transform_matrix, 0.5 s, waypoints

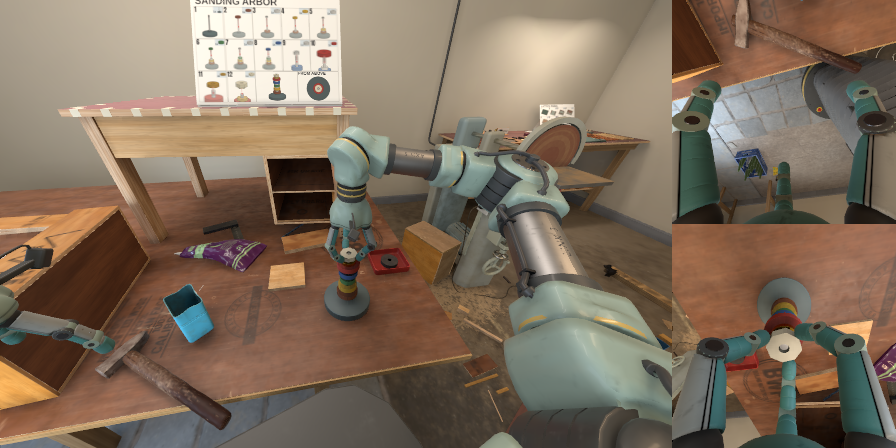R 472 -244 945, 0 0 -100, 82 58 0, 39, tips 0 -27 146, 27 6 145, -19 19 145. L 398 269 986, 0 0 -100, 0 -100 0, 142, tips 0 82 147, 71 -41 147, -71 -41 147. Base. Head -25 33. Camera 106 -38 1301, 76 -35 -55, -42 -91 0
right matrix: -0.578 0.816 0.002 0.472 0.816 0.578 -0.002 -0.244 -0.003 0.000 -1.000 0.945; gripper: 0.039; thumb: 0.000 -0.027 0.146; index: 0.027 0.006 0.145; middle: -0.019 0.019 0.145
left matrix: 1.000 0.000 -0.002 0.398 0.000 -1.000 0.000 0.269 -0.002 0.000 -1.000 0.986; gripper: 0.142; thumb: 0.000 0.082 0.147; index: 0.071 -0.041 0.147; middle: -0.071 -0.041 0.147
base: 0.000 0.000 0.000
head: -0.436 0.577

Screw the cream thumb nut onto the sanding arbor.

right matrix: -0.576 0.817 0.001 0.445 0.817 0.576 -0.002 -0.285 -0.002 0.000 -1.000 1.007; gripper: 0.080; thumb: 0.000 -0.048 0.147; index: 0.042 0.023 0.147; middle: -0.041 0.024 0.147
left matrix: 1.000 -0.001 -0.002 0.398 -0.001 -1.000 0.000 0.269 -0.002 0.000 -1.000 0.986
base: 0.000 0.000 0.001
head: -0.431 0.577
